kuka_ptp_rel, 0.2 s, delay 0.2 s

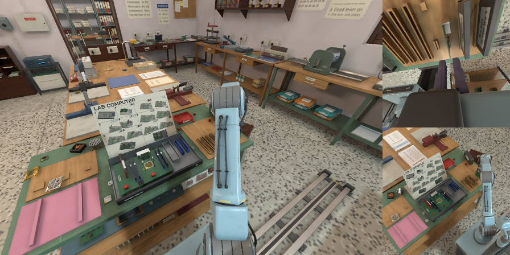R joints 34 46 -19 74 -4 73 -74, 500 -429 119, 0 1 -100, -2 -100 -1, 12. Torso joints 447. Base. Camera 14 139 667, 67 -41 -62, -52 -85 0

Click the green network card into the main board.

PTP_REL {A1 0.47, A2 1.27, A3 0.57, A4 -0.01, A5 0.67, A6 -0.84, A7 0.01}
